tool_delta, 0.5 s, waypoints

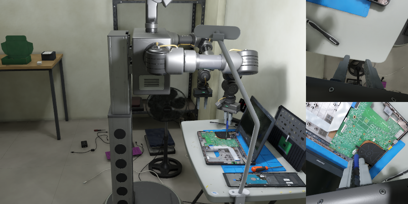R 416 679 1461, 6 100 6, -76 1 65, 11. L 309 688 1701, 0 100 0, -100 0 -8, 33. Base. Camera 803, 0 36 93, 100 -1 0

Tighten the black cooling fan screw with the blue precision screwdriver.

R501501502511500632489 L500500500501500501500 B500500501
